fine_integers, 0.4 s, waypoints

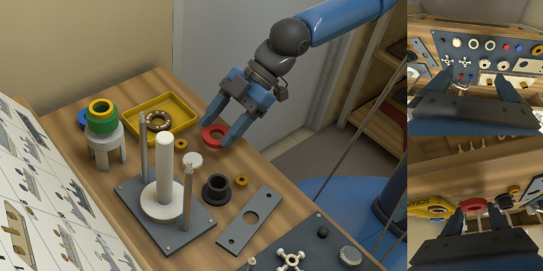R 528 -183 52, 70 7 -71, -10 100 0, 55. L 467 221 184, 28 0 -96, 0 100 0, 94. Base. Camera 916 297 703, -41 -54 -73, -84 54 6
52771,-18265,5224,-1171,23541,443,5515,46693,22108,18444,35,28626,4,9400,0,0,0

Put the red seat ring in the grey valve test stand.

60042,-14920,19444,-1171,23541,447,4557,46692,22119,18440,36,28625,6,9400,-7,-4,1
